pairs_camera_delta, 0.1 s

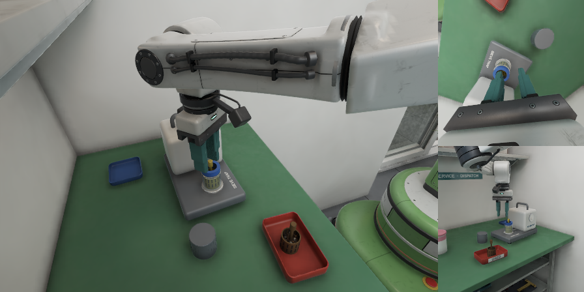R -25 28 507, 5 80 60, -52 53 -67, 32. Base. Camera 466, -5 -80 -60

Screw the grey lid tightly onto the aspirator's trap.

position x=-4 y=+25 z=-26 rotation rx=-0.5 ry=-7.6 rz=-5.7 grip=+36 | base forward=+0 left=+0 turn_left=+0.0
